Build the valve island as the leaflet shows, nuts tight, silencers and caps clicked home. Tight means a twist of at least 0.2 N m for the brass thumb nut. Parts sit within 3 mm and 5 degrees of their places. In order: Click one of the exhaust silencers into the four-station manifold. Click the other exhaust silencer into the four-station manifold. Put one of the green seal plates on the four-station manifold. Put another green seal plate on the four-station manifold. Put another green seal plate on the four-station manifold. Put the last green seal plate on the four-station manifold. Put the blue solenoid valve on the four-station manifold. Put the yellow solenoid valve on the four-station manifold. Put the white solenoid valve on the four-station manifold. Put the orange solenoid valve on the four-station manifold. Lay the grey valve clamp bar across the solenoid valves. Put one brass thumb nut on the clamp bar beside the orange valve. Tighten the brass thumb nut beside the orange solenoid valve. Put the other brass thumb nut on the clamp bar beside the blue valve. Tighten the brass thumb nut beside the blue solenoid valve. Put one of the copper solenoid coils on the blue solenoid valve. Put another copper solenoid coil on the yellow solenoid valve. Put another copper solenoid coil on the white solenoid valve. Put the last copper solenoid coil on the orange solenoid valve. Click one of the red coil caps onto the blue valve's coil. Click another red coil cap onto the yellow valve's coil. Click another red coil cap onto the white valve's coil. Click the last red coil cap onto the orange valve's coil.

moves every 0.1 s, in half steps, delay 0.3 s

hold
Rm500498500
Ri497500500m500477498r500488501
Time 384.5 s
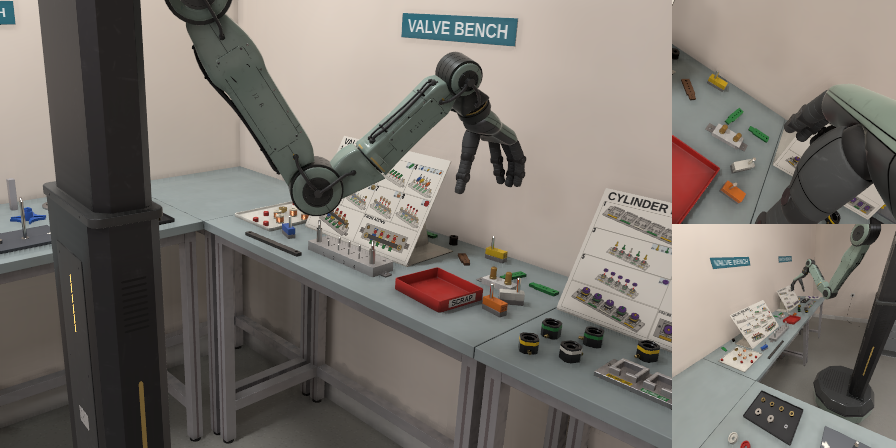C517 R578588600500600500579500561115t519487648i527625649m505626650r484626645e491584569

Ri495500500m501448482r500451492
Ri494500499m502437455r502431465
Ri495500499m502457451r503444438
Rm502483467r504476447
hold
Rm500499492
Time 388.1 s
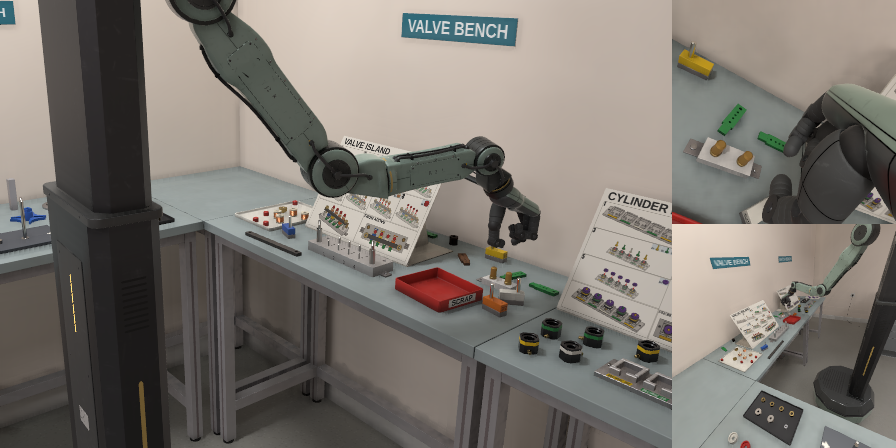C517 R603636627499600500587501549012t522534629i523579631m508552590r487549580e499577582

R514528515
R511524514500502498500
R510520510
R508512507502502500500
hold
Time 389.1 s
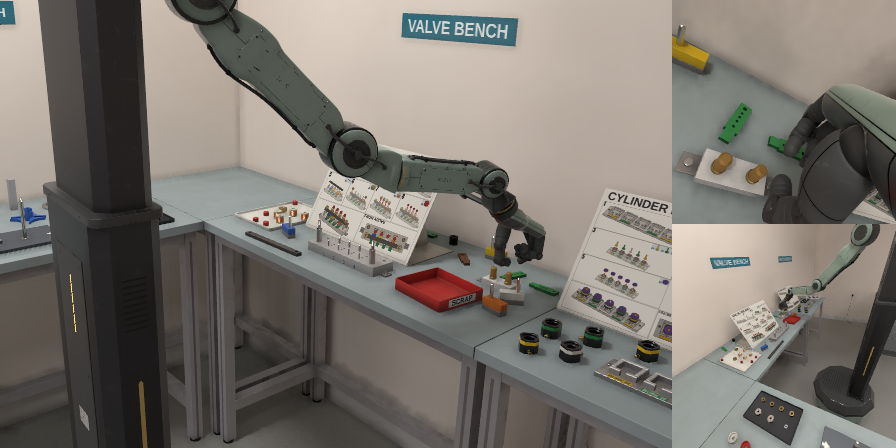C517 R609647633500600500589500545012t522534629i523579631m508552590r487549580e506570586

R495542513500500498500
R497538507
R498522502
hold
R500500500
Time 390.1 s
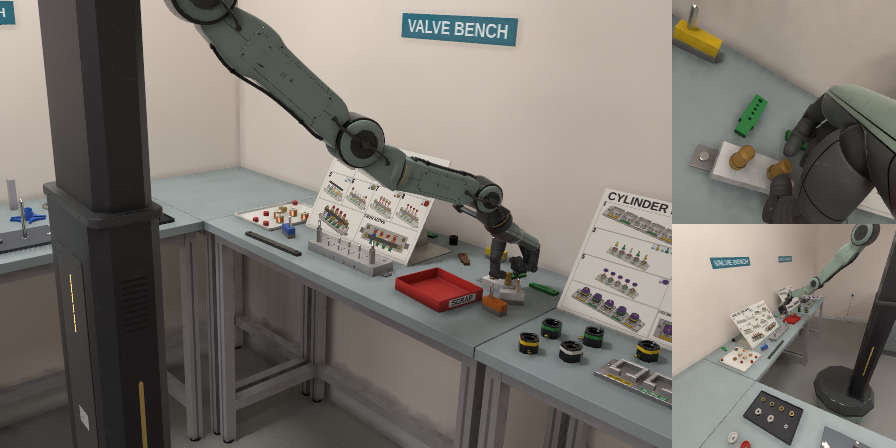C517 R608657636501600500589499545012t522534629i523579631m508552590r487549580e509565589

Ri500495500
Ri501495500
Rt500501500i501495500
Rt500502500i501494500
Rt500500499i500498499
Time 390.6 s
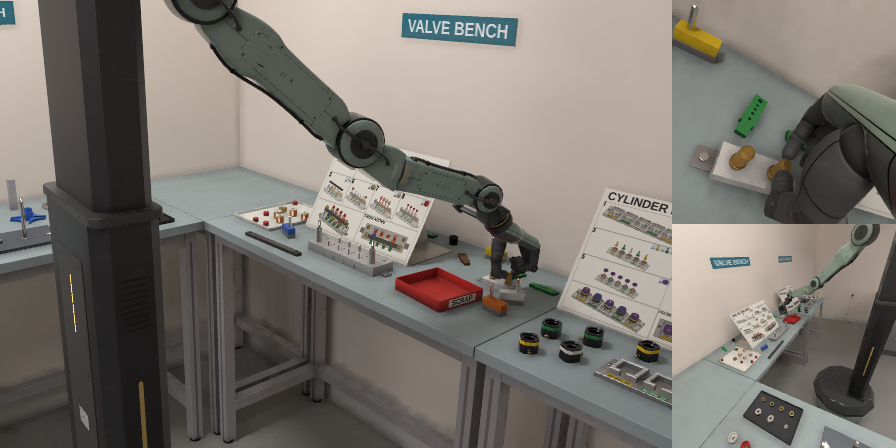C517 R608657636501600500589499545004t522539629i524572631m508552590r487549580e509565589

Rt501503497i501497497m500500497r500500497
Rt501506496i501494496m500499496r500500496
Rm500500496
Rt501507498i501493498m500500496r500500497
Ri501493497m500500496r500500497
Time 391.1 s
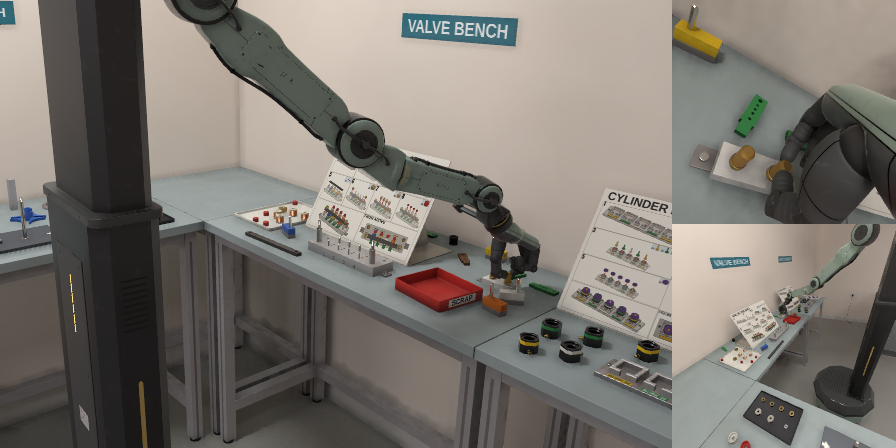C517 R608657636500600500589499545002t522540628i525569630m508552587r487549577e509565589

Rm500500496r500500497
Rm500500496r500500497
R500496500m500500496r500501497
R500480500
R498462500500498500500m500501497r500501497
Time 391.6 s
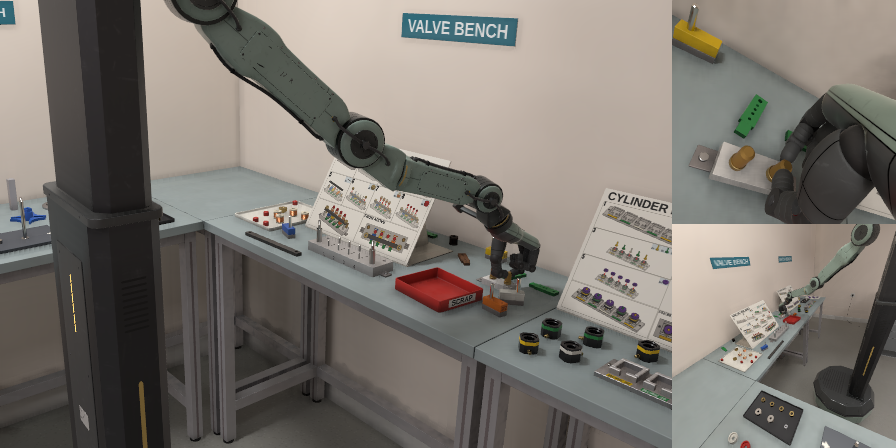C517 R608657636501600500589499545001t522540628i524569631m508552580r487549572e509565589

R492444502498492500500
R487432505500486500500
R470438513500482500500m500501499r499502499
R450450517500480500500
R438462524500478500500
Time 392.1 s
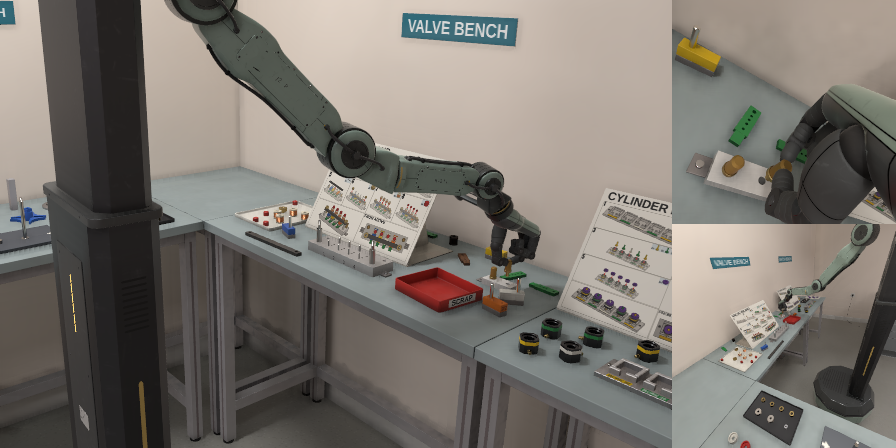C517 R607645636501600500587499550002t522540628i524569631m508553576r487550568e503572587

R423478531500476502500
R409494534500476502500
R405508535500476502500
R406514537500474500500
R406514537500474500500
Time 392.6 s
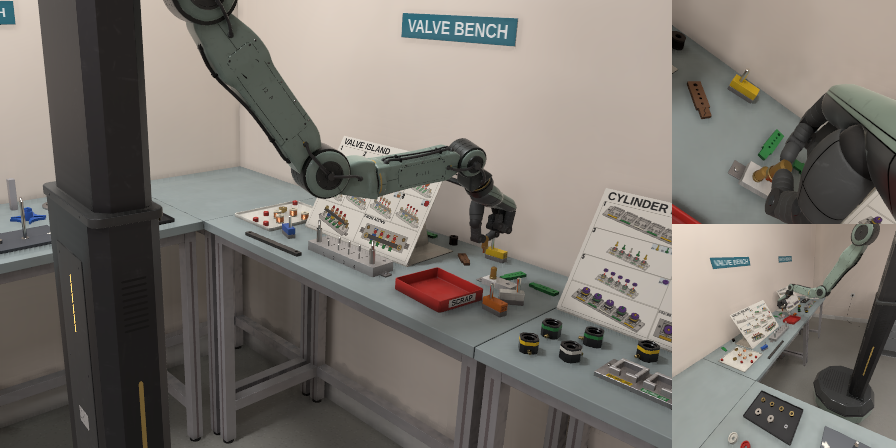C517 R588636643502600500574498567002t522540628i524569631m508554576r486552568e489582584

R405514535500476502500
R406514537502474502500
R406514537502474502500
R405516535500476502500
R407518534500476502500
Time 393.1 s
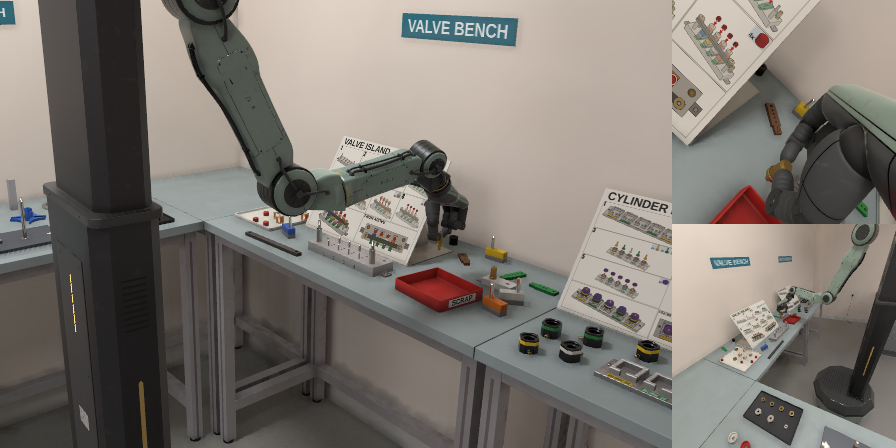C517 R562639653503600501556497582002t522540628i524569631m508554576r486552568e473590582

R413520533500476502500
R424524529502478502500
R449530519502482500500
R472528510500488500500
R487516505500494502500
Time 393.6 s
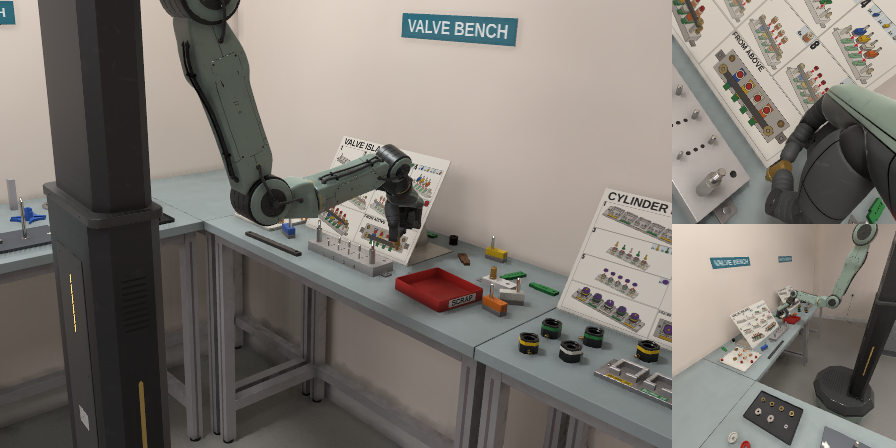C517 R538644662503600502537497593002t522540628i524569631m508554576r486552568e462594579

hold
hold
R504506499502500502500
R506514499503500503500
R506514499
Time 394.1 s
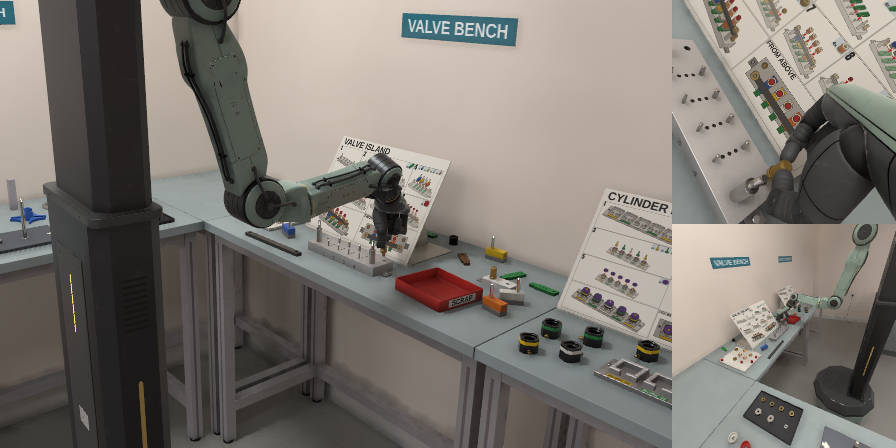C517 R534648664502600503531497595002t522540628i524569631m508554576r486552568e460595579

R502512500
R500510500
R498510500
R500510500
R500510500
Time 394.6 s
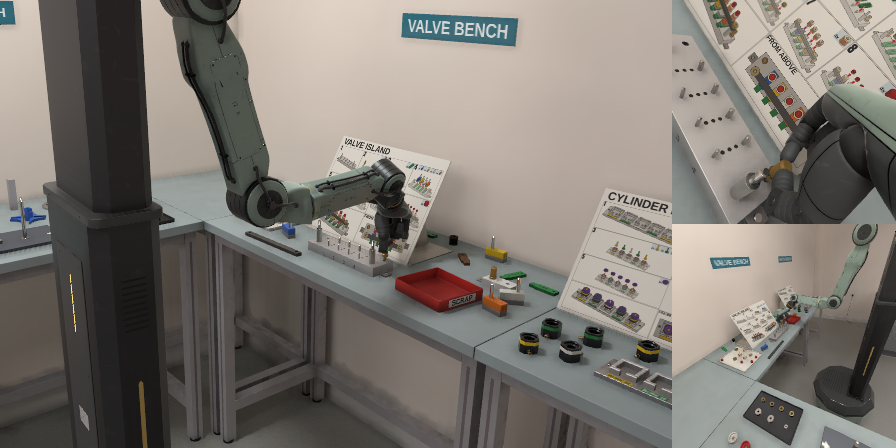C517 R535652664501600504531496595002t522540628i524569631m508554576r486552568e461594579

R500508500
hold
R500502500
hold
hold
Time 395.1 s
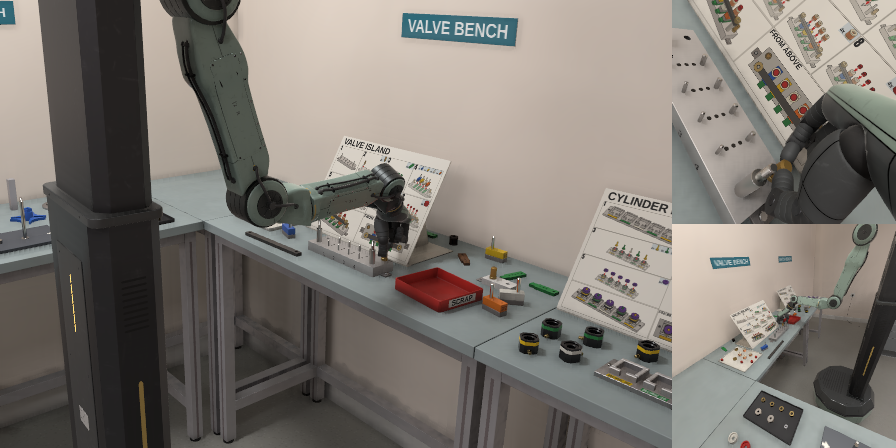C517 R535654664501600504531496595002t522540628i524569631m508554576r486552568e461594579

R500506500t501508497i502492496
R500512500t501512495i502488493
R500516498
R500522498
hold
hold
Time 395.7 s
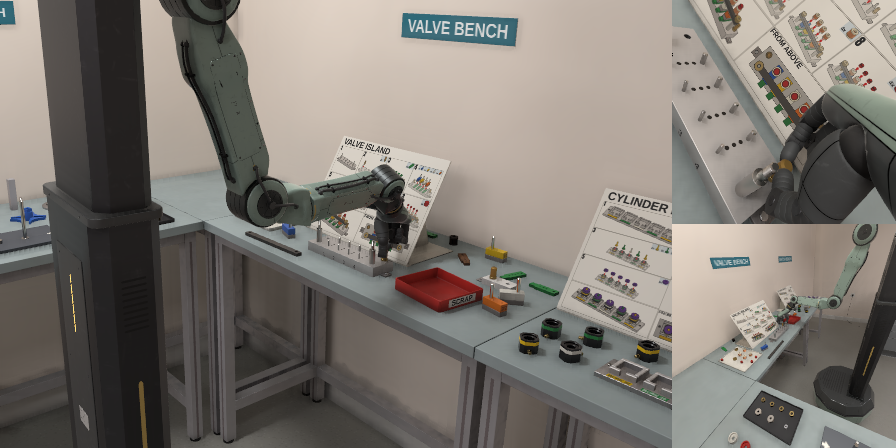C517 R535654664501600504531496595002t522540628i524568630m508554576r486552568e462594579

R500512498t501510496i502491496
R500504498t500503499i500497499
R500500500t500499500i499500500
R500498500i500501500
R500496500t500499500
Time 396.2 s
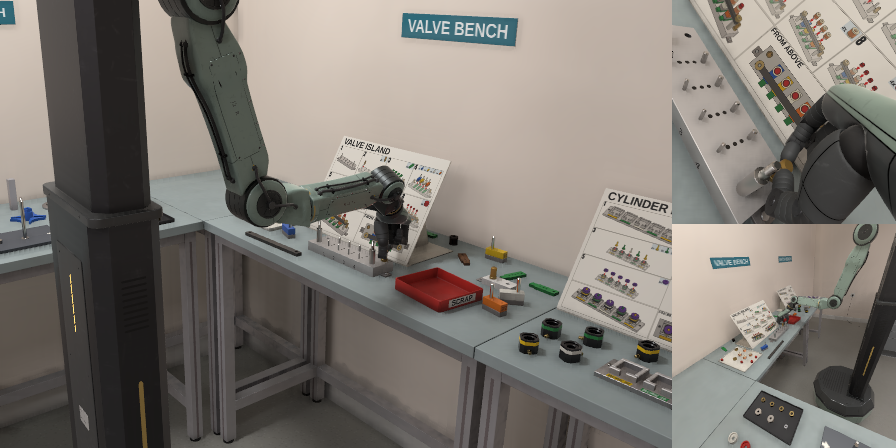C517 R535655664501600504531496595002t522540627i525568629m508554576r486552568e461594579

R500496500t500499500i500501500
Rt500497500i500503499
Rt500495501i499505499
Rt500497500m500499502r500499502
Rt500499500i499504501m500499507r500498506
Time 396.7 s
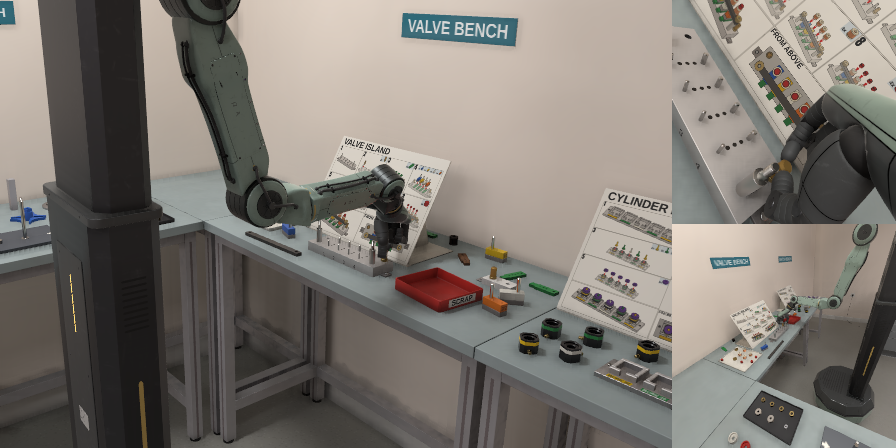C517 R535654664501600504531496595006t522537628i524570630m508554576r486552568e461594579

R500496500i499504501m500498509r501497508
R503482497500502500500t500501501m500499509r501498508
R511466496500506500500m500500506r500499505
R538462488500512500500m500501504r500500503
R565468480498516500500
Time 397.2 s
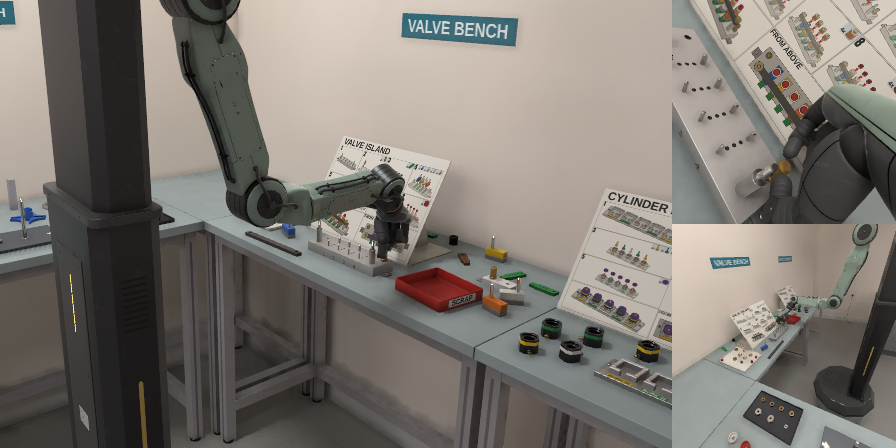C517 R535653664501600504532496595012t522534628i523577630m508552584r487549575e461594579

R586482473498518500500r500500501
R596492471498520500500m500500501
R598500471498520500500
R598502471498520500500
R596502469498522500500
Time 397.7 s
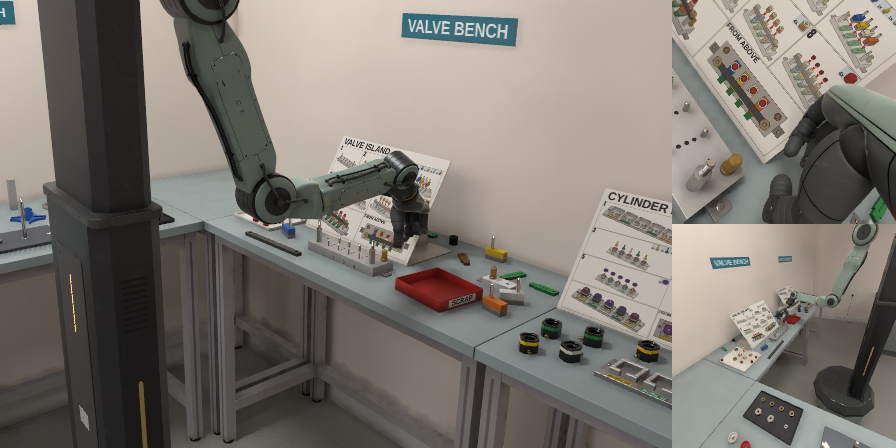C517 R551646659501600503544497590012t522535629i523578630m508553589r487549579e470591582

R598502469498522498500
R598504469498520498500
R598504469500520498500
R594504469500520498500
R586504473498520498500
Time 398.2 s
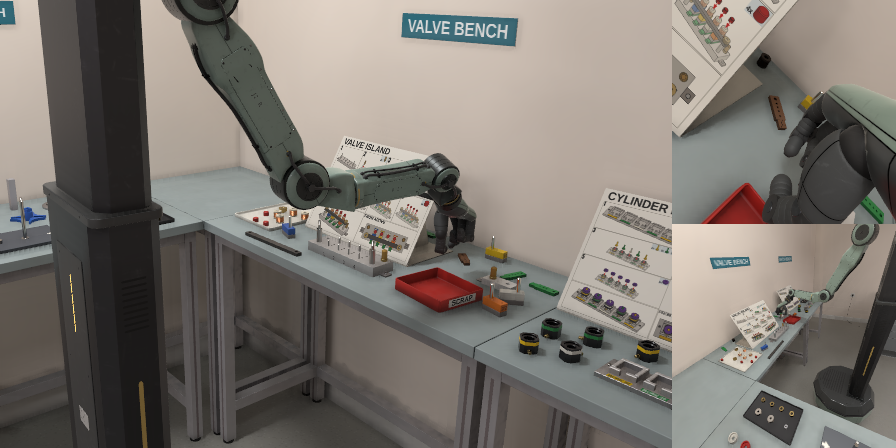C517 R578646650500600501561499579012t522535629i523578630m508552590r487549580e488583585

R571502478498516498500
R552500485500512498500
R527500492
hold
hold
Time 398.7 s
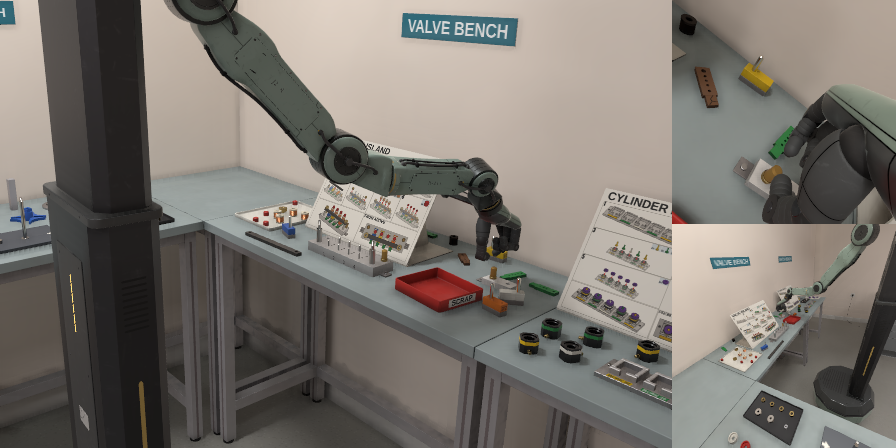C517 R601647642499600500574500568012t522535629i523579630m508552590r487549580e505570588

hold
R496518509
R491538516
R491544514498500498500
R493538508
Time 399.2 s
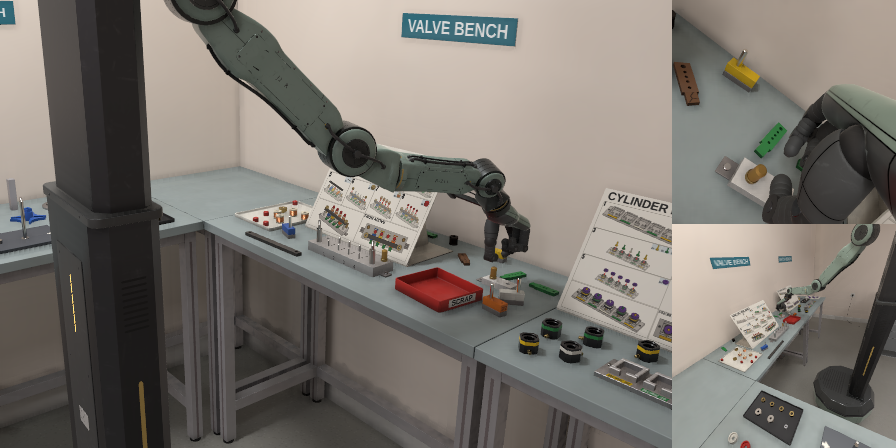C517 R603648642500600501575499567012t522535629i523579630m508552590r487549580e506569588

R496520501
hold
R500500498
hold
Rt500501500i500499501
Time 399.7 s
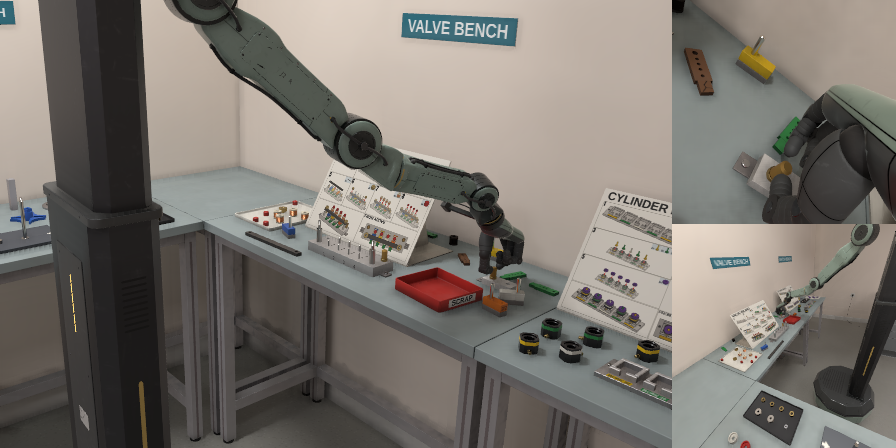C517 R601657644501600499574500567012t522535629i523579630m508552590r487549580e508566590

Rt500505500i500496501
Ri500495500
R500500500i501494500
Ri501494500
Ri501495500
